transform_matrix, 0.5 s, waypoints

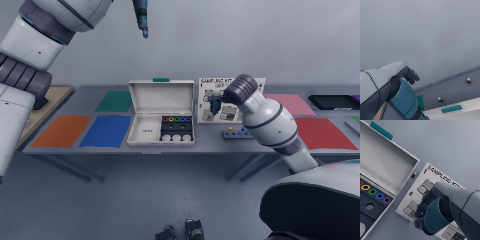R 538 -316 194, 0 0 -100, 97 -24 0, 5, tips 22 46 153, 31 66 154, 6 75 154. L 785 -22 530, -1 0 -100, -100 0 1, 119, tips 22 14 152, 30 -130 154, 6 -130 154. Base. Head -14 50. Camera 130 -19 673, 62 -15 -77, -24 -97 0
right matrix: 0.239 0.971 -0.001 0.538 0.971 -0.239 -0.001 -0.316 -0.001 -0.001 -1.000 0.194; gripper: 0.005; thumb: 0.022 0.046 0.153; index: 0.031 0.066 0.154; middle: 0.006 0.075 0.154
left matrix: -0.001 -1.000 -0.006 0.785 -1.000 0.001 0.003 -0.022 -0.003 0.006 -1.000 0.530; gripper: 0.119; thumb: 0.022 0.014 0.152; index: 0.030 -0.130 0.154; middle: 0.006 -0.130 0.154
base: 0.000 0.000 0.000
head: -0.244 0.873

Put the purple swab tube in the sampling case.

right matrix: 0.237 0.972 0.002 0.613 0.972 -0.237 0.003 -0.194 0.003 0.001 -1.000 0.181; gripper: 0.000; thumb: 0.023 0.060 0.148; index: 0.030 0.059 0.151; middle: 0.006 0.066 0.150
left matrix: -0.002 -1.000 -0.005 0.785 -1.000 0.002 0.001 -0.022 -0.001 0.005 -1.000 0.530
head: -0.245 0.873
